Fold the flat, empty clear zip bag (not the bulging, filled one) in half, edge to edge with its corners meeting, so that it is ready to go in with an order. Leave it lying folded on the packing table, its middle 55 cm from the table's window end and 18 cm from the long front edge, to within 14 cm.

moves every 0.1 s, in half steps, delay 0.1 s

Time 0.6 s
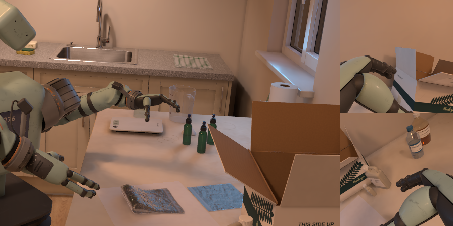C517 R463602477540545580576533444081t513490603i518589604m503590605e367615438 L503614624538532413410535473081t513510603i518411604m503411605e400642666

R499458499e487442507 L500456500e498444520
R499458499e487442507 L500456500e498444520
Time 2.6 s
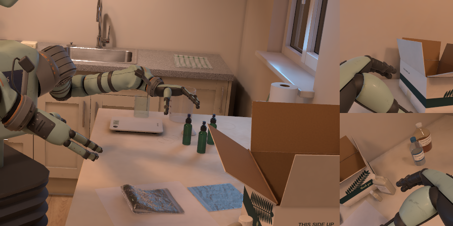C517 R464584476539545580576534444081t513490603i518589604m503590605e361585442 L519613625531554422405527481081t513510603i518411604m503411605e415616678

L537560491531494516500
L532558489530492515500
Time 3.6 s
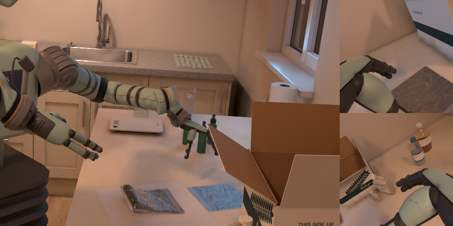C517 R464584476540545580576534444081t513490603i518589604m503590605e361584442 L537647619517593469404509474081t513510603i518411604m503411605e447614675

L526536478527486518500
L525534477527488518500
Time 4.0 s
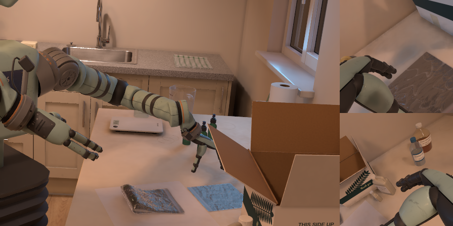C517 R464584476540545580576534444081t513490603i518589604m503590605e361584442 L543656615506599490406502466081t513510603i518411604m503411605e464613667

L511510486516494510500
hold
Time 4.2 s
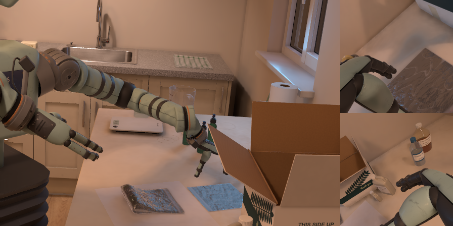C517 R465584476539545580576534444081t513490603i518589604m503590605e361584442 L545658613502600498407501464081t513510603i518411604m503411605e470613662

L499496499
L497496500500500500500
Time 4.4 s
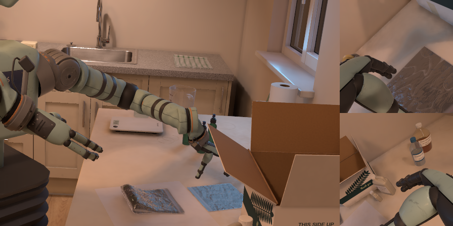C517 R464584476540544580576534444081t513490603i518589604m503590605e360584442 L546659613500600500407500463081t513510603i518411604m503411605e473614660

L497496500
hold
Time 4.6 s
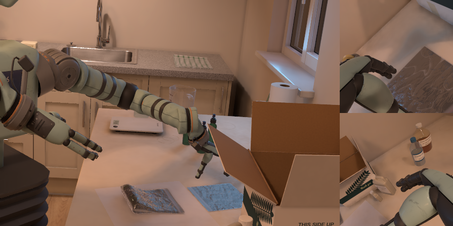C517 R464584476540545580576534444081t513490603i518589604m503590605e360584442 L546659613500600500407500463081t513510603i518411604m503411605e473614660

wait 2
L494494500
L494492500
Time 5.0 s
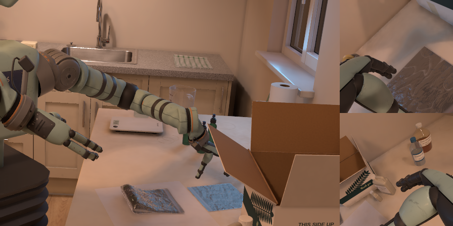C517 R464584476540544580576534444081t513490603i518589604m503590605e360584442 L546659613500600500407500463081t513510603i518411604m503411605e473614660

hold
L497496500
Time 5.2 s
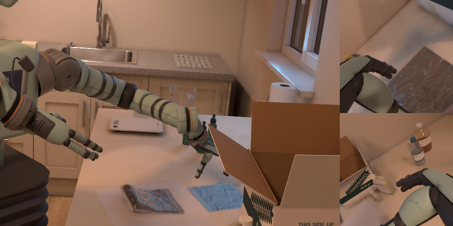C517 R464584476539544580576534444081t513490603i518589604m503590605e360584442 L545658613500600500407500463081t513510603i518411604m503411605e473614660

hold
hold
L506504500
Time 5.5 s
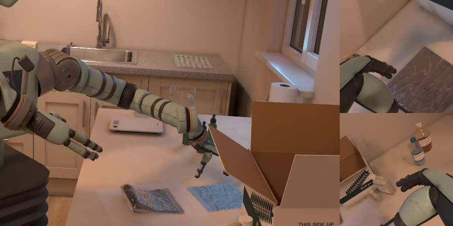C517 R464584476539544580576534444081t513490603i518589604m503590605e360584442 L545658613500600500407500463081t513510603i518411604m503411605e473614660

L516512501501500499500
L528522502501498499500
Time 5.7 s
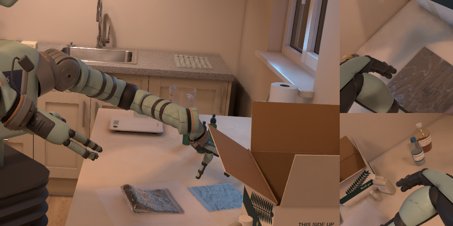C517 R464584476540544580576534444081t513490603i518589604m503590605e360584442 L547660613500600500407500463081t513510603i518411604m503411605e473614659

L538532501
L535536501500498497500
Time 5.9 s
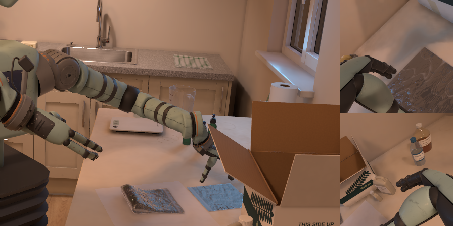C517 R464584476540544580576534444081t513490603i518589604m503590605e360584442 L550663613500600500407500462081t513510603i518411604m503411605e474615657

L524538501
L513534501
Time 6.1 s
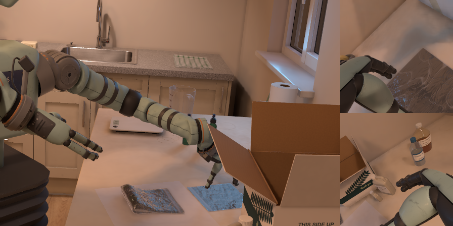C517 R464584476540545580576534444081t513490603i518589604m503590605e360584442 L554668613501600500408501461081t513510603i518411604m503411605e476618654

L503526500
L497518500501500499500
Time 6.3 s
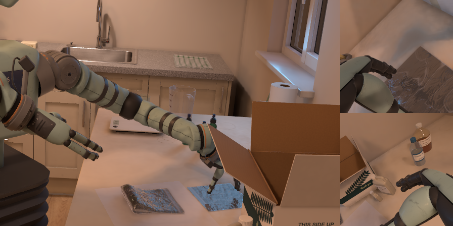C517 R464584476540545580576534444081t513490603i518589604m503590605e360584442 L556672613501600500408501461081t513510603i518411604m503411605e476620652

L497512500
L497506500
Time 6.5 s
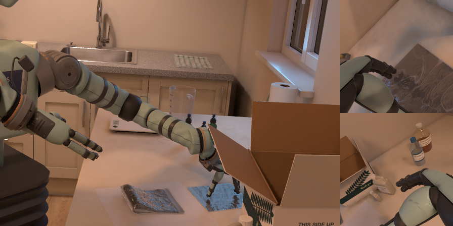C517 R464584476540545580576534444081t513490603i518589604m503590605e360584442 L556674613501600501408501462081t513510603i518411604m503411605e476621652

L497502500
hold
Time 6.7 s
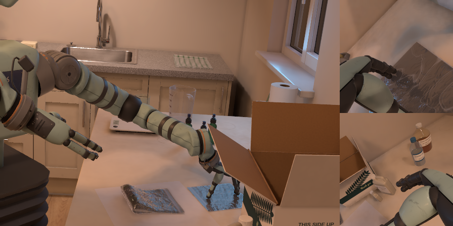C517 R464584476540544580576534444081t513490603i518589604m503590605e360584442 L556675613501600501408502462081t513510603i518411604m503411605e476622651

hold
L497500500
L499504501
hold
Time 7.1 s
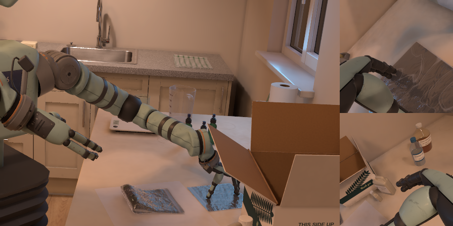C517 R464584476540544580576534444081t513490603i518589604m503590605e360584442 L556675613501600501408502462081t513510603i518411604m503410605e476622651

hold
hold
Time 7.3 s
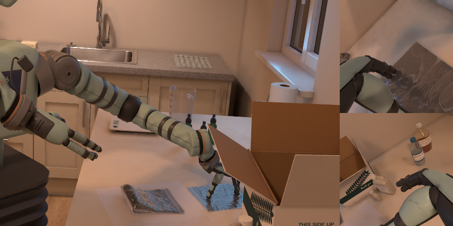C517 R464584476540544580576534444081t513490603i518589604m503590605e360584442 L556675613502600501408502461081t513511603i518411604m504411605e476622651

Lt501495501i500503500m500506500
Lt501494501
Li500504501
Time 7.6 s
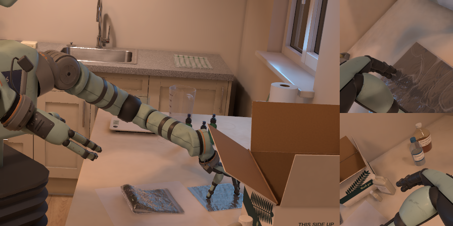C517 R464584476540544580576534444081t513490603i518589604m503590605e361584442 L556675613501600501408502461081t513511603i518412605m503411605e476622651

Li500503501
hold
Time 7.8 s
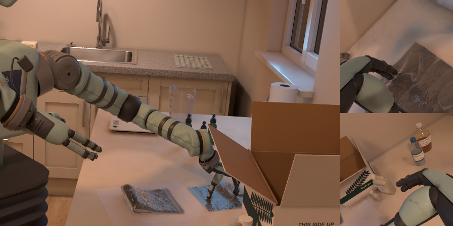C517 R464584476540544580576534444081t513490603i518589604m503590605e361584442 L556675613501600501408502462081t513509603i518414605m504414605e476622651

Lt501496501
hold
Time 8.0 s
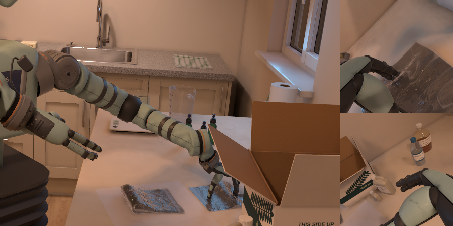C517 R464584476540544580576534444081t513490603i518589604m503590605e361584442 L556675613501600501408502462080t513508603i518416605m504415605e476622651

hold
hold
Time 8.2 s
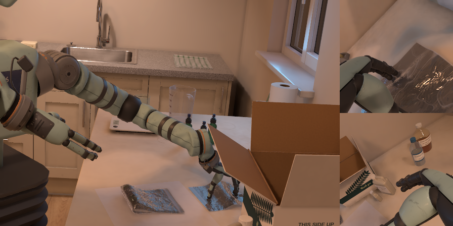C517 R464584476540544580576534444081t513490603i518589604m503590605e361584442 L556675613501600501408501462080t513508603i518416605m504415605e476622651

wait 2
Lt499482501i500507501m500513501
Lt499479501i500512501m500518500
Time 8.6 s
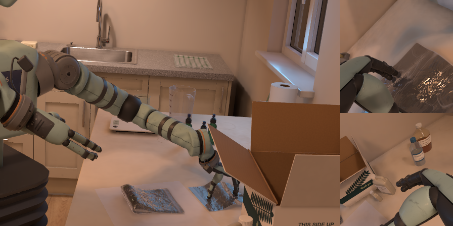C517 R464584476540544580576534444081t513490603i518589604m503590605e361584442 L556675613501600501408502462080t513508603i518416606m504415605e476622651

Lm500518500
Li500510500
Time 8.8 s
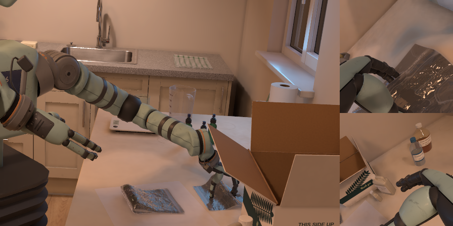C517 R464584476540544580576534444081t513490603i518589604m503590605e361584442 L555674613501600501408501462059t512497604i518424606m504427605e476622651

Li500508499
Lt501494500i500507499
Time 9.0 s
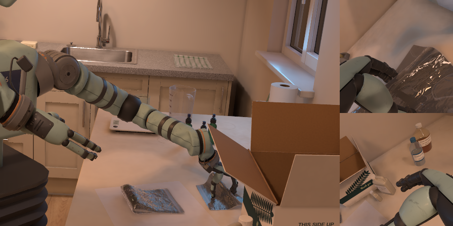C517 R464584476540544580576534444081t513490603i518589604m503590605e361584442 L555674613501600501408501462049t512492604i518428606m504433605e476622651

Li500505499
hold
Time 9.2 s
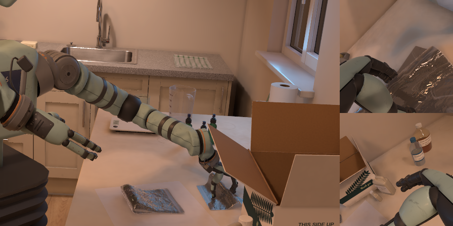C517 R464584476540544580576534444081t513490603i518589604m503590605e361584442 L555674613501600501408501462046t512492604i518433606m504434605e476622651

hold
hold
